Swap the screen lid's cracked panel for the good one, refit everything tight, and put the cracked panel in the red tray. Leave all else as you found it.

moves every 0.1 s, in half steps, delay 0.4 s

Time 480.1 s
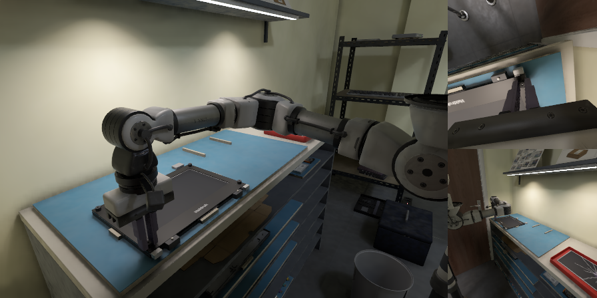C521 R461583345500600500420500441011e524533411

R500500500500628500500
R500500500500628500500
R500500500500628500500
R500500500500628500500e502488499
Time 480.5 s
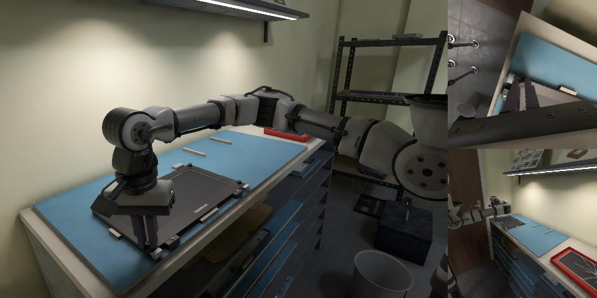C521 R461583345500600500407500536011e525530410

R500500500500628500500
R500500500500628500500
R500500500500628500500
R500500500500628500500
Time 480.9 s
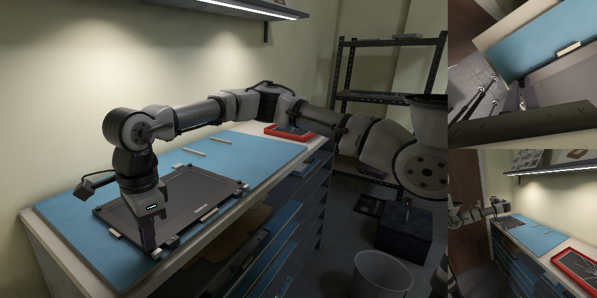C521 R461583345499600500459500591011e525527410

R500500500500628500500
R500500500500630500500
R500500500500630500500
R500500500500630500500e503482496
